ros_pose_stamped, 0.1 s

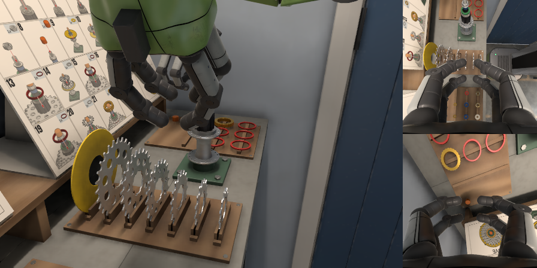R 609 -261 91, -1 0 -100, 32 95 0, 25, tips 19 -20 130, 18 20 130, -18 20 131, -18 -20 131. L 497 128 190, 0 -53 -85, -100 0 0, 12, tips 18 14 147, 18 -14 146, -18 -14 146, -18 14 146. Base. Camera 397 435 300, 22 -89 -41, -97 -24 2
right_pose: {position: {x: 0.6088, y: -0.2610, z: 0.0913}, orientation: {x: -0.163, y: -0.987, z: 0.000, w: 0.003}}
right_gripper: {position: 0.0247}
right_thumb: {thumb_x: 0.0189, thumb_y: -0.0204, thumb_z: 0.1305}
right_index: {index_x: 0.0184, index_y: 0.0203, index_z: 0.1305}
right_middle: {middle_x: -0.0184, middle_y: 0.0198, middle_z: 0.1305}
right_ring: {ring_x: -0.0184, ring_y: -0.0202, ring_z: 0.1306}
left_pose: {position: {x: 0.4974, y: 0.1284, z: 0.1898}, orientation: {x: 0.681, y: -0.679, z: 0.195, w: 0.193}}
left_gripper: {position: 0.0123}
left_thumb: {thumb_x: 0.0184, thumb_y: 0.0143, thumb_z: 0.1465}
left_index: {index_x: 0.0184, index_y: -0.0140, index_z: 0.1463}
left_middle: {middle_x: -0.0184, middle_y: -0.0141, middle_z: 0.1463}
left_ring: {ring_x: -0.0184, ring_y: 0.0141, ring_z: 0.1463}
base: {forward: 0.0000, left: 0.0000, turn_left: 0.000}

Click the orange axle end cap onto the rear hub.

right_pose: {position: {x: 0.6156, y: -0.2754, z: 0.0469}, orientation: {x: -0.053, y: -0.999, z: -0.001, w: 0.000}}
right_thumb: {thumb_x: 0.0189, thumb_y: -0.0212, thumb_z: 0.1307}
right_index: {index_x: 0.0184, index_y: 0.0209, index_z: 0.1302}
right_middle: {middle_x: -0.0184, middle_y: 0.0199, middle_z: 0.1304}
right_ring: {ring_x: -0.0184, ring_y: -0.0205, ring_z: 0.1305}
left_pose: {position: {x: 0.4974, y: 0.1284, z: 0.1897}, orientation: {x: 0.681, y: -0.679, z: 0.195, w: 0.194}}
left_thumb: {thumb_x: 0.0184, thumb_y: 0.0142, thumb_z: 0.1465}
left_index: {index_x: 0.0184, index_y: -0.0142, index_z: 0.1464}
left_middle: {middle_x: -0.0184, middle_y: -0.0143, middle_z: 0.1464}
left_ring: {ring_x: -0.0184, ring_y: 0.0142, ring_z: 0.1464}
base: {forward: 0.0000, left: -0.0002, turn_left: -0.001}
